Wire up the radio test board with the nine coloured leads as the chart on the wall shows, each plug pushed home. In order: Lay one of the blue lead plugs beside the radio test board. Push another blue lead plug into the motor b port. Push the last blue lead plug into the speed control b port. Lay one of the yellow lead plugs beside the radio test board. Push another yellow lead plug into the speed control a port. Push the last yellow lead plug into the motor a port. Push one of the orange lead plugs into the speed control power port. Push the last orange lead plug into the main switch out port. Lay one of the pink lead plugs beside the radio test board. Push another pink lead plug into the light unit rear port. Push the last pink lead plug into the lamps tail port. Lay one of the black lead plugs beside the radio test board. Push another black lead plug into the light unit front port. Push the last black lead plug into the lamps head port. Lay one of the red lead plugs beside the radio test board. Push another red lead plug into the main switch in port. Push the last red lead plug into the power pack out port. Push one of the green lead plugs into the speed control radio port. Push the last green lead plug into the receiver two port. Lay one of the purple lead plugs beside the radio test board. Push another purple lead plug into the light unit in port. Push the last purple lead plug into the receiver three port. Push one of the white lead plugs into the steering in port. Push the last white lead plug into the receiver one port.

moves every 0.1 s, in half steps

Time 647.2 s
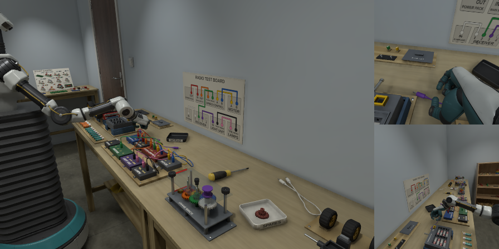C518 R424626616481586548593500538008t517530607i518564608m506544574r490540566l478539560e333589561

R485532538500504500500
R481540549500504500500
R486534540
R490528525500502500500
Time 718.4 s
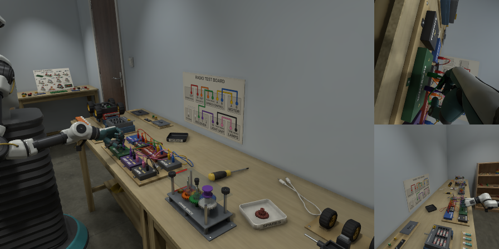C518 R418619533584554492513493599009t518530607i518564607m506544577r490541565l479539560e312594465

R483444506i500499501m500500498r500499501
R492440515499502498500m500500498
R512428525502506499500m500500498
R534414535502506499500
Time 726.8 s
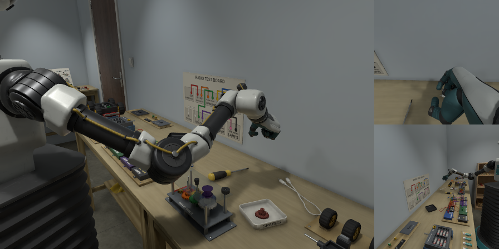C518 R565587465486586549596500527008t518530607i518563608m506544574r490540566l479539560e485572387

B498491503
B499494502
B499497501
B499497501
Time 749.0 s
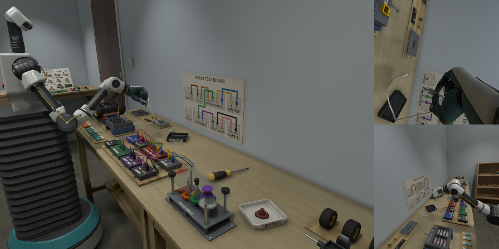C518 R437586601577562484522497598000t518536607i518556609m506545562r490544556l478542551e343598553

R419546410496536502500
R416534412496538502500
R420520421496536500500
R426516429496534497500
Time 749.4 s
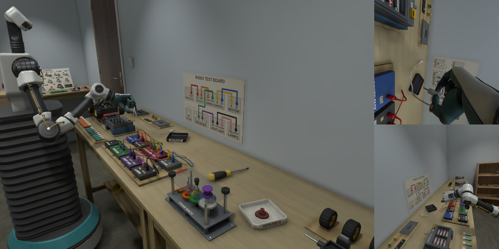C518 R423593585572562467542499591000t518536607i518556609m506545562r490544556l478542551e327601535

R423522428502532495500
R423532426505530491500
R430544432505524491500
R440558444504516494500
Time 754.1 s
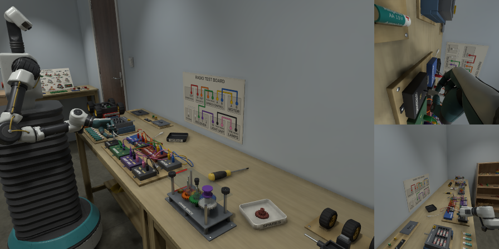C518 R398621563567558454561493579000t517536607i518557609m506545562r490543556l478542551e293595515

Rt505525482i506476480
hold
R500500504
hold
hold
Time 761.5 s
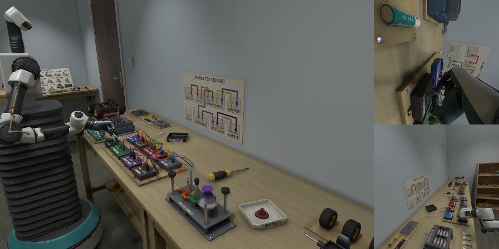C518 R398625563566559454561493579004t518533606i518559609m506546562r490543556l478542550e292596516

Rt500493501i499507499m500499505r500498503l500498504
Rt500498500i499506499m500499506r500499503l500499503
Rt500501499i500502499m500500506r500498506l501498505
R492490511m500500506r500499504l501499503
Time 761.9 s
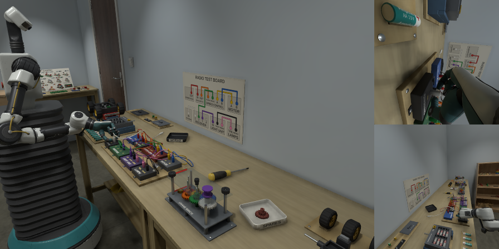C518 R398625563566559454561493579010t518530607i518565608m506545568r490542560l478540554e292596516

R480476518m500499505
R479462526i500499500m500499504r500500502l500500502
R493454523501502497500r500500502
R525438524r500500502l500500502
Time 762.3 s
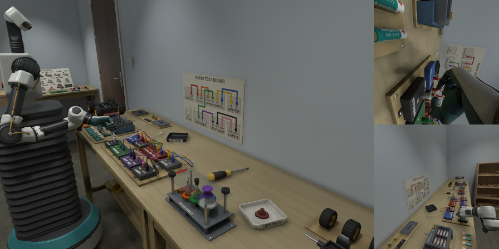C518 R396618567566559453562492578008t518531607i518564608m506544574r490541564l478539557e288599521

R557416526502502499500r500500502
R577404527503502501500l501500502
R583408525503504501500
R586416523511510504500r500499501
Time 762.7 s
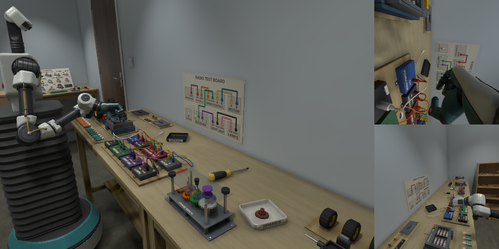C518 R411601571565560453564491577008t518531607i518564608m506544574r490541565l479539559e307602526

R599418526526520508500
R602428527541532511500
R596442525551540513500
R581460521557544513500
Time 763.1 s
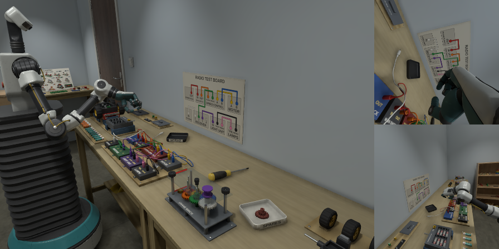C518 R430589576549578460580478556008t518531607i518564608m506544574r490540566l479539560e333600541

R568472516559546512500
R559482512557546513500
R554486510556546511500
R552490511558546510500
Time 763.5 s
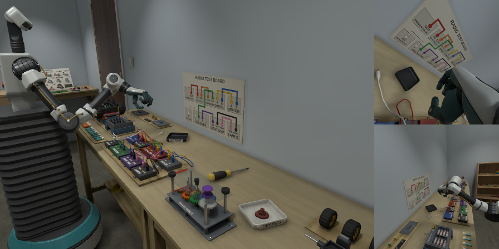C518 R442586580532593482594471517008t518531607i518564608m506544574r490540566l479539560e346595551

R547494511556546511500
R548494508556548511500
R546494509554548510500
R545494510554548510500
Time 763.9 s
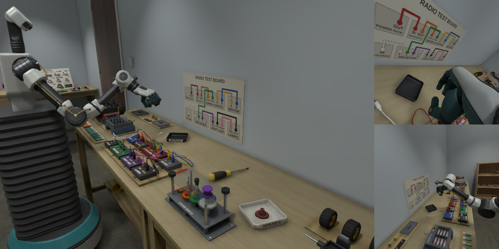C518 R452586583523597510595480475008t518531607i518564608m506544574r490540566l479539560e354590557

R542496509551546509500
R537498507544542508500
R529498506535534508500
R518496505525524506500
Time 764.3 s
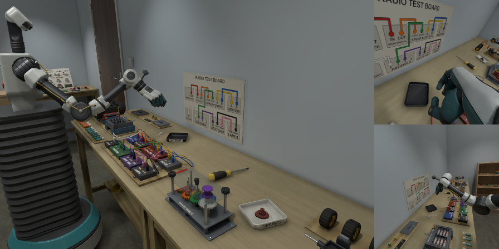C518 R459586585522592532585497448008t518531607i518564608m506544574r490540566l479539560e360584562

hold
hold
R496496502
hold
R498496501500500500500 B500501500
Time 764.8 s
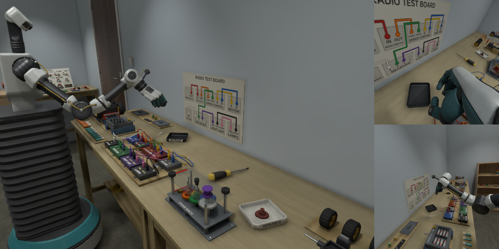C518 R460586585523591534583500445008t518531607i518564608m506544574r490540566l479539560e360584562

B499510502
B498524505
B498537507
B498540507
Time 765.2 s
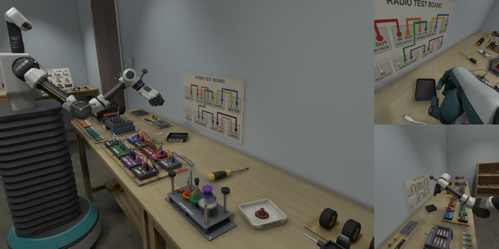C518 R453586596522591535584500446008t518531607i518564608m506544574r490540566l479539560e356584571

B498534506
B498520504
hold
R507506483
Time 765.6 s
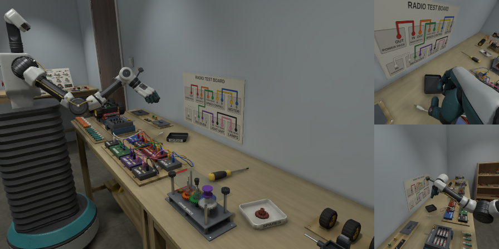C518 R448586605522591534585499447008t518531607i518564608m506544574r490540566l479539560e350583579

hold
hold
hold
hold
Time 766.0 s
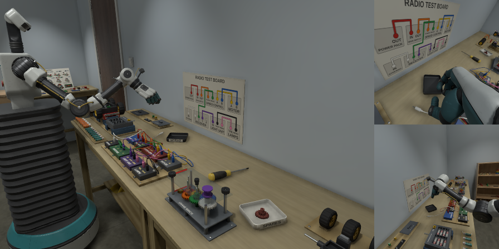C518 R449586603522591535585500447008t518531607i518564608m506544574r490540566l479539560e350584579

hold
hold
hold
hold
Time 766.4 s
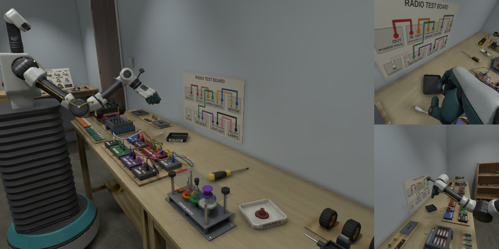C518 R449586604522591535585500447008t518531607i518564608m506544574r490540566l479539560e350583579

R496522502
R496550502
R496582500
R497592499
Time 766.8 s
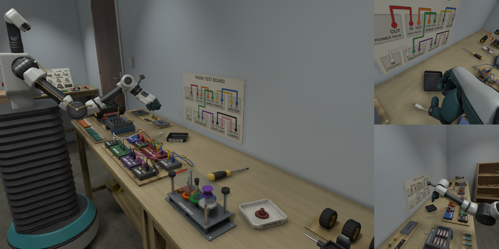C518 R449598604522591535585500447008t518531607i518564608m506544574r490540566l479539560e347587578

R499602498
R499598498
R497590499
R496576500
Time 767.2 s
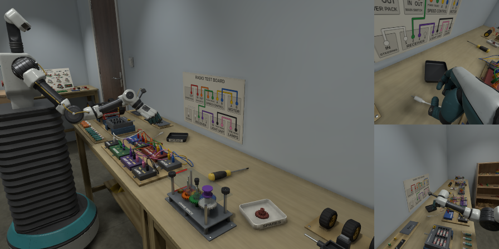C518 R449618603522591535585500447008t518531607i518564608m506544574r490540566l479539560e342592577

R498558501
R498544501
R498522501
hold
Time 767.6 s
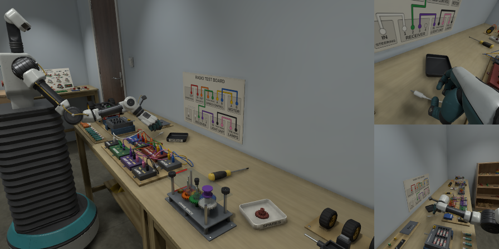C518 R449626603522591535585500447008t518531607i518564608m506544574r490540566l479539560e340594578

hold
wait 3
R495494498
hold
hold
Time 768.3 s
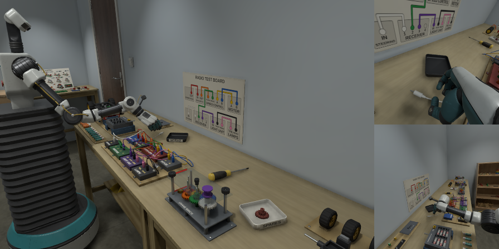C518 R449626603522591535585500447008t518531607i518564608m506544574r490540566l479539560e339594578

hold
R510516515498504501500
R522534532498506501500
R528542544500506500500
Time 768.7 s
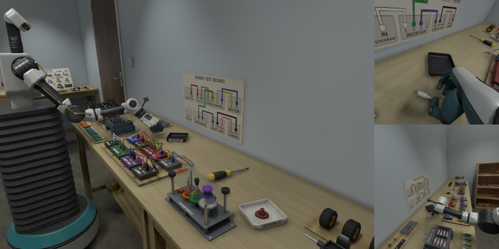C518 R452631607522592533583500445008t518531607i518564608m506544574r490540566l479539560e341593583

R523536538500506500500
R511530523
R503522510
R499512503
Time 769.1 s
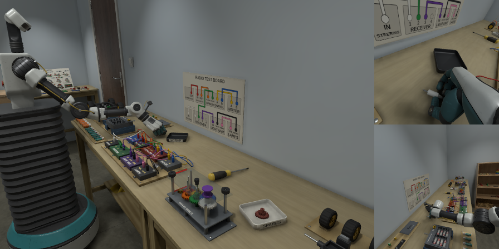C518 R455637611523592533582500443008t518531607i518564608m506544574r490540566l479539560e344589590

R500502504
R500498504
hold
hold
hold
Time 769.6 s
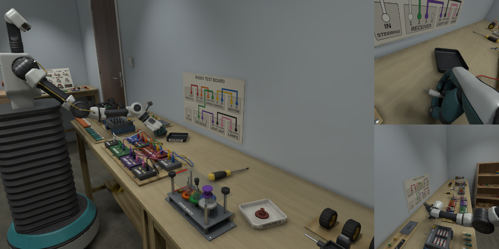C518 R455638612523592533582500443008t518531607i518564608m506544574r490540566l479539560e344589591

R498498501t499505500i500495500
R498502501
Rt500504500i501495500
Ri501495500
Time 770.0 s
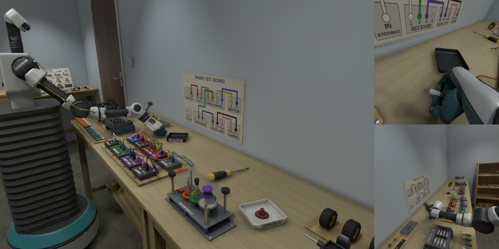C518 R455638612523592533582500443002t518535606i518559608m506544574r490540566l479539560e345588592

Rt501501498i501496498
Rt501511493i502488492m500500498r500501498l500500498
R496500500t502520487i504481486m500500497r500500497
Rt502520487m500500497r500500497l501500497
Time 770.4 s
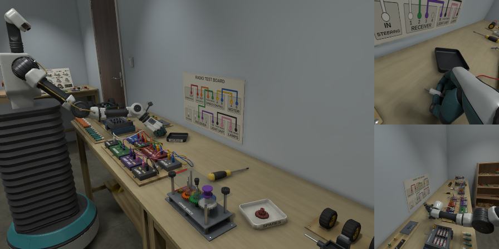C518 R455638612523592533582500443000t518536605i519557606m507544571r490540564l479539558e345588592

R496498500t502517491i504484491m500500497r500500497
Rt501513494i502488494m500500497r500500497l501501497
R497496499t501511495i502489495m500500497r500500497
R498492501t501513493i502486493m500500497r500500497l500500498
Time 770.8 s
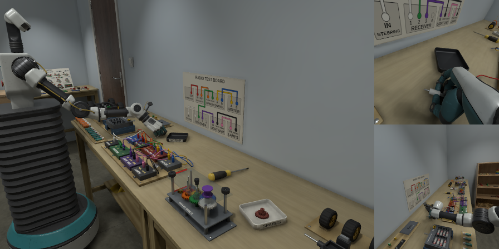C518 R455638612523592533582500443000t518536606i520557607m507544568r490540560l479540555e345588592

R498484501t502516490i501484490m500500497r500500497l500500498
R496476502t502516491i503485491m500500497l500500498
R497464499t501511494i502489494m500500497r500501497l500501498
R497460499t501510495i502490495l500501498
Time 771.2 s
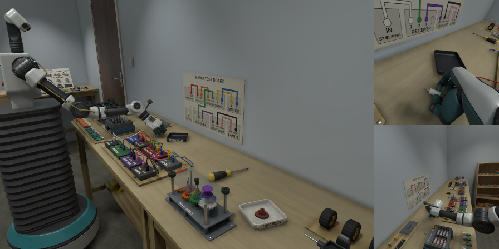C518 R455634612523592533582500443000t518536606i519557607m507544564r491541557l479541552e344589591

R497468499m500501498
Ri501490494r499502499l500501499
hold
hold
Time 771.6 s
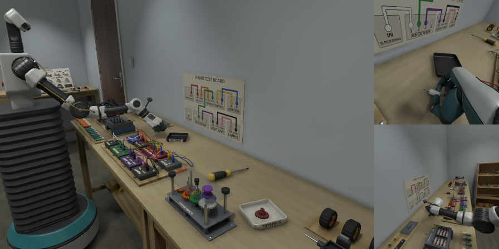C518 R455632612523592533582500443000t517536606i519557607m507545562r490542556l478542551e344589590

R498494501
hold
R498478501
R496448502
R497414499496498497500
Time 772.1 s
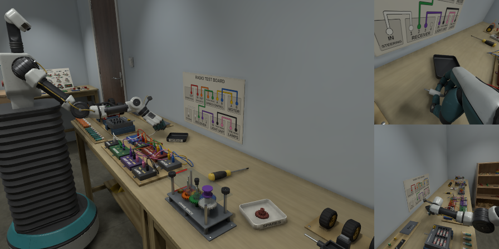C518 R455627612523592533582500443000t517536606i519557607m507545562r490542556l478542551e345589590

R496392500490490498500
R495392498479474497500
R494412496466460494500t502512493i502489493r500501500
R493440495458450491500t502510494i502490494
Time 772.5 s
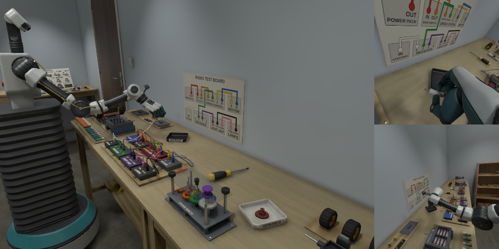C518 R455608611521595524590491457000t517536606i519556607m507545562r490543556l478542551e347587588

R491456495455448490500
R491466495453448489500
R491472495450450488500
R489476496449452487500
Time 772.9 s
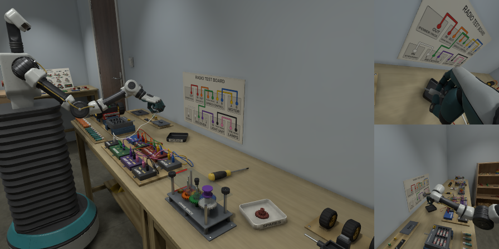C518 R454602609524597500597476497000t518535606i519556607m507545562r490543556l478542551e346588586

R488478494449452487500
R488482494449454487500
R488482494448454485500
R487484495448456485500
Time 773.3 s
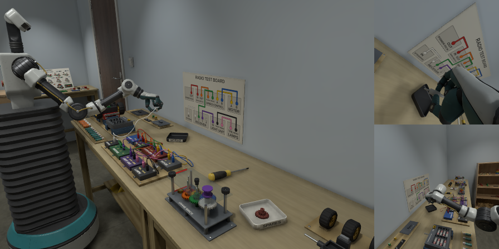C518 R452598607537590476589473536000t518535606i519556607m507545562r490543556l478542551e344590584

R486484493446456484500
R488486493448460483500
R488486494450464484500
R490488494456468486500
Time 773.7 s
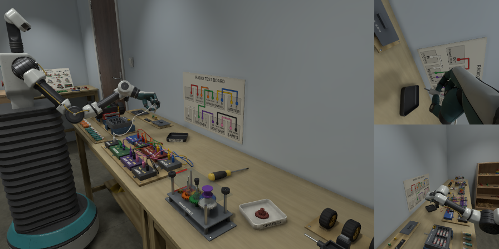C518 R451595605555573459572483567000t518535606i519556607m507545562r490543556l478542551e340594581

R491490495463474487500
R494492496473482491500
R495494498487492495500
R496494500
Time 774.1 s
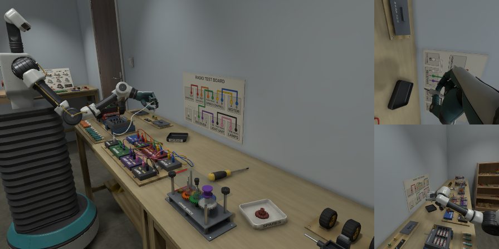C518 R450594604566560454561493579000t518535606i519556607m507545562r490543556l478542551e338595579

hold
hold
hold
B495497500
B487492500
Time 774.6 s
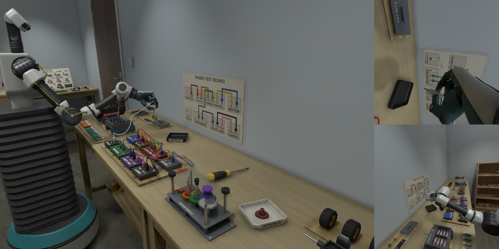C518 R450594604565560454561493579000t518535606i519556607m507545562r490543556l478542551e338595578

B477486500
B469481500
B464477500
B462475499
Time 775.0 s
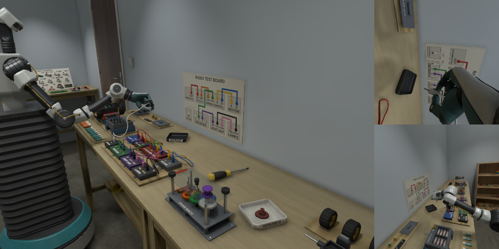C518 R444593590565560454561493579000t518535606i519556607m507545562r490543556l478542551e332595564

B462476499
B465478500
B470481500
R498496505 B477485500
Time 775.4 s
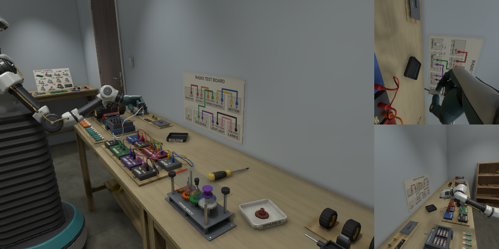C518 R438593573565560454561493579000t518535606i519556607m507545562r490543556l478542551e325595549

B486491500
hold
hold
hold
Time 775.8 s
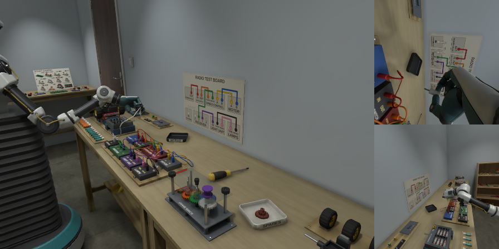C518 R436593570566560454561493579000t518535606i519556607m507545562r490543556l478542551e324595545

hold
hold
hold
hold
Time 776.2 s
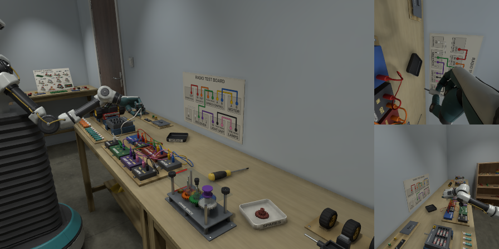C518 R436594570565560454562493579000t518535606i519556607m507545562r490543556l478542551e324595545

hold
hold
R505496520499486503500
R513496540496470506500
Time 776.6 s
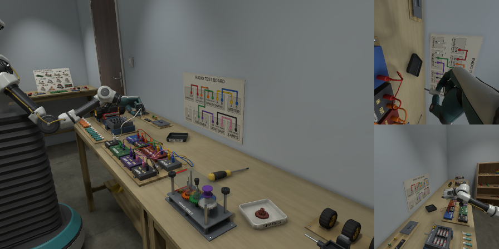C518 R437594571566561456559493580000t518535606i519556607m507545562r490543556l478542551e324595545

R521496559496456506500
R521498563500452504500t501513493i503488493
R511496546501462502500t501515491i503486491
R497496521500478500500t502518489i504484489
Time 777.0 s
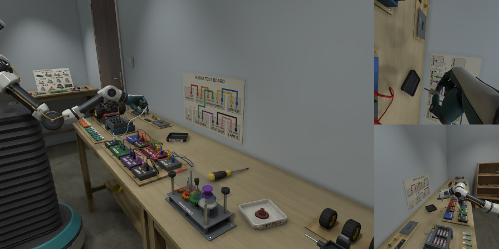C518 R441594583574562476534496594000t518535606i519556607m507545562r490543556l478542551e329591547

R479496499500494500500t502517490
R465498481499504503500t501513493i503488493m500501499r500501499
R440500453495516504500t501510495i502490495
R420502430495528504500
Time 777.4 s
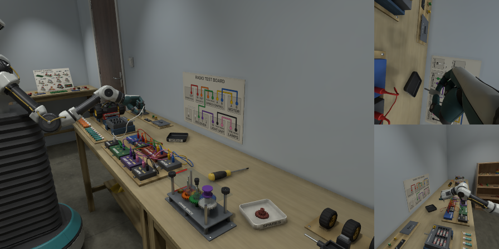C518 R435594579573563474535498594001t518536606i519556607m507546562r490544555l478542551e326594542

R415504419496532502500t501513493i503488493m500500501
R418504422497530499500t501515491i503486490r500499500
R421510418500526496500t502518490i504483489
R417520415503526492500t502520488i504482487
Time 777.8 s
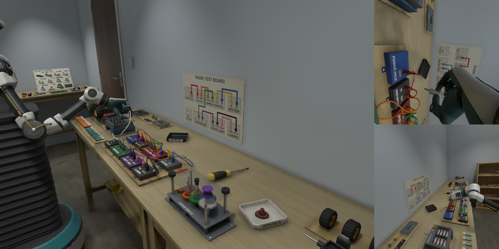C518 R418596563567562459553499585000t518536606i519556607m507546562r490543555l478542551e314598524

R423534422505520491500t503522486i505480485
R438542439505514491500t503522485i505479484
R462548463504508494500
R483550484
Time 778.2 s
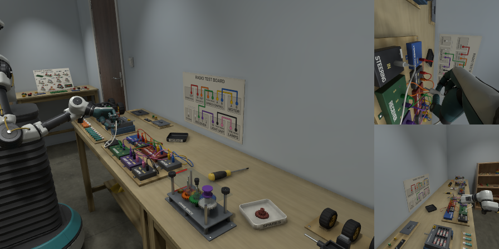C518 R406604549566560454561493579000t518536605i519556607m507546562r490543555l478542551e301594503

R500564496t503521487i505480486
R508572498498500501500t502516490i504483489m500500499r499501499
R513554498t501512493i503487492m500500498l500501499
R513522498t501509495i502490494m500500499
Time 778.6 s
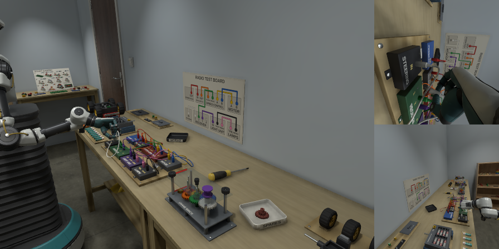C518 R407617548565560454562493578000t518536606i519557607m507546562r490544555l478542550e297599507

R517504499
R521500497m500500501r500500501l500499501
hold
R506496499
